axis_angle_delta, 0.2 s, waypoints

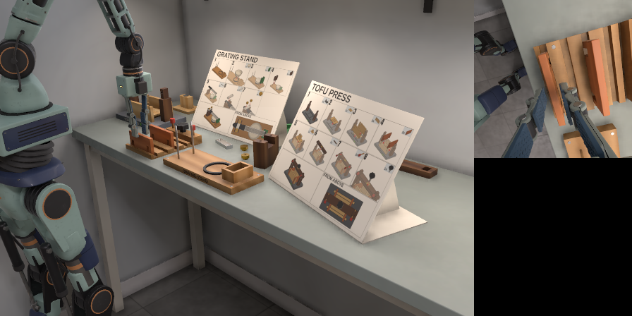R 346 -114 82, -1 0 -100, 98 -20 0, 26. Base. Camera -751 -1356 612, 74 57 -37, 59 -80 -5

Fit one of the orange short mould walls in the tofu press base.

position: 0.0 0.0 -1.2; rotation: -0.85 -0.53 -0.03 0.3
